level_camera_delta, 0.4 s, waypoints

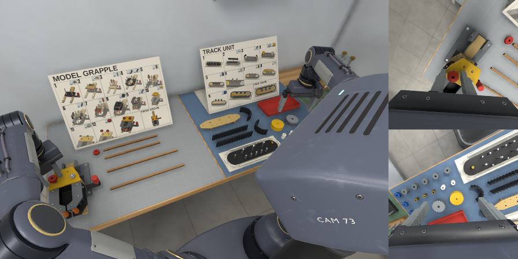R 426 588 676, 0 100 0, -100 0 -6, 110. L -415 621 359, 0 100 0, 62 0 78, 32. Base. Camera 749, 3 73 68, 100 -4 0

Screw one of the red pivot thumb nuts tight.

R500500500500500500500 L500500500500452500497 B500500500
